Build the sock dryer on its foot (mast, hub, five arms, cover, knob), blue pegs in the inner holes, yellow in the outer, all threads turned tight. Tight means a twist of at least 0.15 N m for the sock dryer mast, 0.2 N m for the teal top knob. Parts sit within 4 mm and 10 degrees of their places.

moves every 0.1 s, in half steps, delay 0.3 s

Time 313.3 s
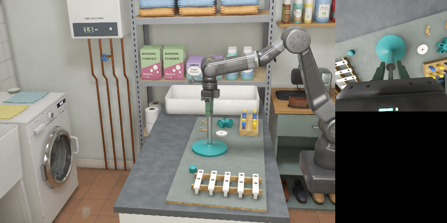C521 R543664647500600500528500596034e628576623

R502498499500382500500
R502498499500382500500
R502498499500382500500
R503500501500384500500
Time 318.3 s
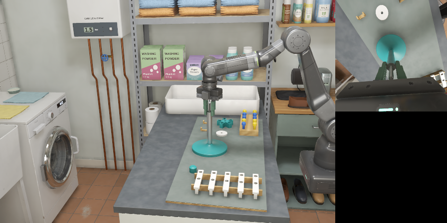C521 R543664646500600500576500435024e627576623

R503498501500534500500
hold
hold
R503498501500500500510
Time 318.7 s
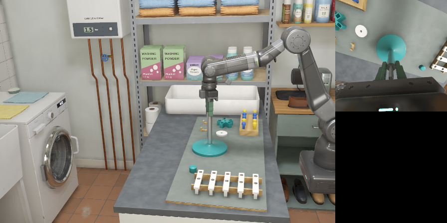C521 R543664646500600500516500401024e628576623

hold
hold
hold
hold
hold
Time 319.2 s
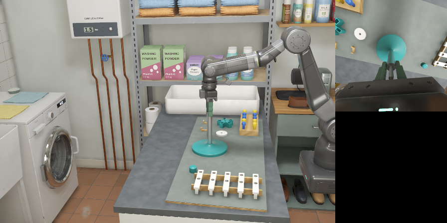C521 R543664646500600500512500401025e628576623

R503500501500494500500
R503500501500464500500
R502500499500428500500
R502498499501402502500
R502498499501390502500
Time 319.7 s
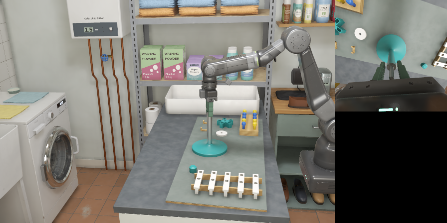C521 R543664647500600500513500401034e628576623

R503498501500384500500
R500498500500384500500
R500498500500384500500
R502498499500382500500
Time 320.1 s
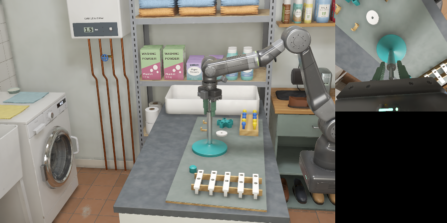C521 R543664646500600500571500430034e628576623

R504500500500382500500
R503500501500382500500
R503498501500382500500
R502498499500382500500
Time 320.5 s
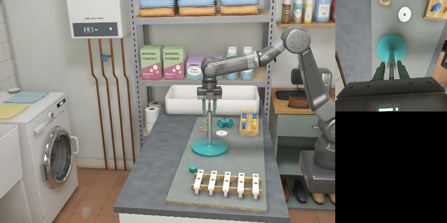C521 R543664646500600500600500509034e628576623

R502498499501384502500
R502498499501384502500
R503498501502382499500
R503500501502382499500
